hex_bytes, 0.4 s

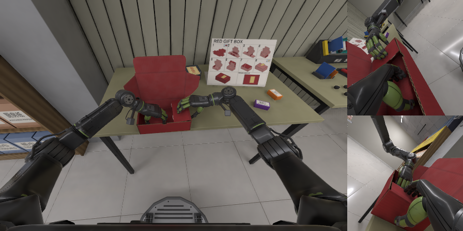R 65 488 439, -54 84 -1, -84 -54 -3, 71, tips 15 4 125, 21 90 125, 4 90 126, -13 90 121, -28 91 108. L -96 535 417, -1 99 12, -99 1 -14, 65, tips 14 -8 125, 20 -87 125, 4 -89 125, -12 -89 122, -28 -91 108. Base. Head 0 49. Camera 1332, 0 75 66, 100 0 0

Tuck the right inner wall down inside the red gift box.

7D97F082B8738037C850F80083C8008037F67FB80080080080479A80880279B80A80080080080080080049A800800800800800800800800800800800800800800800800800800800800
